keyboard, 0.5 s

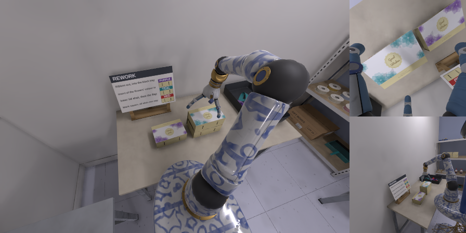R 168 556 513, -19 98 -8, -72 -8 69, 142, tips 0 -97 137, 88 51 134, -84 49 137. Base. Camera 775, 0 78 62, 100 0 0

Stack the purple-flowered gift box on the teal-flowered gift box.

> a28 f8 s8 thumb 0 3 1 index -6 -3 5 middle 3 -2 2
